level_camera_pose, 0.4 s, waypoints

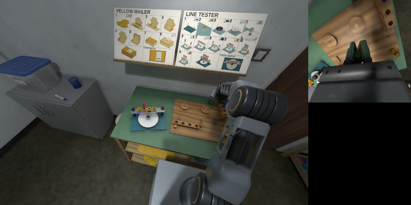R 437 575 527, 20 92 33, 86 0 -51, 15. Base. Camera 774, 0 74 67, 100 0 0
R609644382520592533586500449015 B500500500

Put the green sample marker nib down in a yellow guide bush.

R572640383519593532585500448007
